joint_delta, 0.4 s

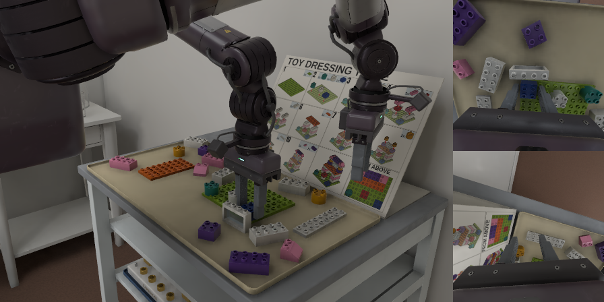R joints 107 23 -127 68 -67 25 24, 606 -214 110, 0 0 -100, -93 -36 0, 42. L joints 96 -7 -115 78 -66 10 -6, 445 -84 31, 0 0 -100, 2 100 0, 39. Torso joints 685. Base. Camera -60 -610 422, 60 72 -35, 77 -64 0

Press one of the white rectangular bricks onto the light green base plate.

R500500500500500500500500 L512504510509490507503503 B500500500
